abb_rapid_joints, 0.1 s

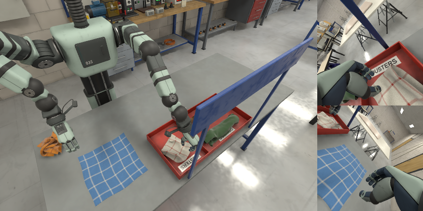R joints 145 34 9 138 22 31 -19, 424 -249 171, 0 0 -100, 100 0 0, 26, tips 13 20 104, 18 59 105, 4 58 106, -10 59 102. L joints 99 -7 1 51 15 -23 22, 669 177 70, -16 -7 -99, -91 -39 17, 28, tips 12 -19 104, 18 -60 105, 3 -59 106, -10 -60 102. Torso joints 835. Base. Camera 922 -155 770, -58 39 -72, 57 82 -1
T_ROB_R: MoveAbsJ [144.7,34.4,8.9,137.7,21.6,30.7,-19.4], vmax, fine, tool0;
T_ROB_R: g_MoveTo 25.8;
T_ROB_R: Set_thumb [12.9,20.3,104.4];
T_ROB_R: Set_index [17.5,59.0,105.5];
T_ROB_R: Set_middle [3.7,58.5,105.7];
T_ROB_R: Set_ring [-10.2,59.3,102.2];
T_ROB_L: MoveAbsJ [99.5,-6.9,1.5,51.5,14.5,-23.1,21.6], vmax, fine, tool0;
T_ROB_L: g_MoveTo 28.0;
T_ROB_L: Set_thumb [12.5,-19.1,104.5];
T_ROB_L: Set_index [17.7,-59.9,105.3];
T_ROB_L: Set_middle [3.3,-59.5,105.5];
T_ROB_L: Set_ring [-10.2,-60.3,101.7];
Set_torso [834.7];
Set_base [0.0,0.0,0.0];

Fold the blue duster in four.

T_ROB_R: Set_thumb [12.7,19.7,104.1];
T_ROB_R: Set_index [17.5,59.5,105.0];
T_ROB_R: Set_middle [3.7,58.4,105.7];
T_ROB_R: Set_ring [-10.1,59.4,102.2];
T_ROB_L: MoveAbsJ [103.9,-7.0,1.9,58.8,14.0,-18.1,21.0], vmax, fine, tool0;
T_ROB_L: Set_thumb [12.6,-18.7,104.7];
T_ROB_L: Set_index [17.4,-59.9,105.6];
T_ROB_L: Set_middle [3.3,-59.4,105.6];
T_ROB_L: Set_ring [-10.2,-60.4,101.7];
Set_base [0.0,-0.1,0.0];
